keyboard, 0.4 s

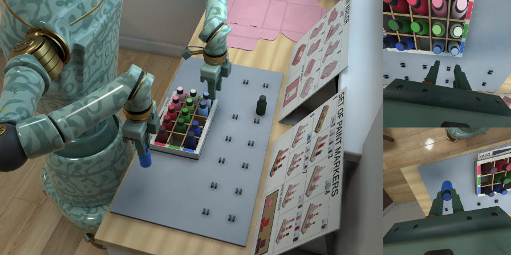R -129 815 683, 0 100 -1, 28 1 96, 20. L 64 868 950, 3 100 -3, 41 1 91, 36. Base. Camera 983, -1 74 68, 100 1 0

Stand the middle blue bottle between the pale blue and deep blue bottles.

R> d52 r1 w75 x4 L> d61 w5 k1 e7 l2
